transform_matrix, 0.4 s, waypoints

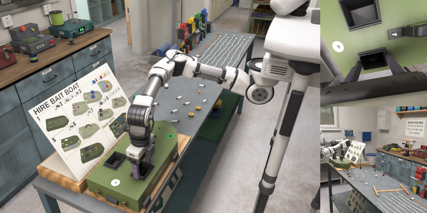R 532 463 97, 0 1 -100, 0 -100 -1, 70. Base. Camera 164 1028 790, 39 -74 -55, -89 -45 -2
matrix: 1.000 0.004 0.000 0.532 0.004 -1.000 0.006 0.463 0.000 -0.006 -1.000 0.097; gripper: 0.070
base: 0.000 0.000 0.000

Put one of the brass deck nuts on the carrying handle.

matrix: 1.000 -0.004 0.001 0.532 -0.004 -1.000 0.006 0.463 0.001 -0.006 -1.000 0.102; gripper: 0.085
